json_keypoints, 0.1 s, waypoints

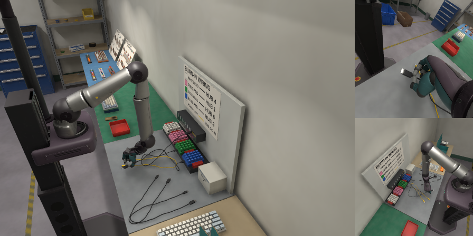R 282 -8 860, -21 -11 -97, -43 91 0, 0, tips 15 40 106, 19 53 108, 6 46 63, -10 43 55, -22 42 51. Base. Camera 150 -1076 1838, 31 78 -54, 92 -38 -2
{"arm": {"points": [307.9, 4.6, 976.7, 286.7, -17.1, 860.1, 278.2, 1.0, 860.0], "thumb": [15.2, 39.7, 106.4], "index": [19.0, 53.1, 107.8], "middle": [6.5, 45.6, 62.6], "ring": [-10.3, 43.1, 55.4], "little": [-21.8, 41.8, 50.8]}, "base": [0.0, 0.0, 0.000]}

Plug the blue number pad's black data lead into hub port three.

{"arm": {"points": [321.2, 3.7, 1000.4, 295.9, -11.4, 883.7, 292.4, 8.7, 883.6], "thumb": [18.8, 48.7, 101.8], "index": [21.1, 45.2, 103.5], "middle": [6.5, 45.2, 62.1], "ring": [-9.8, 42.4, 56.0], "little": [-21.3, 41.8, 51.1]}, "base": [-0.6, 0.0, 0.000]}
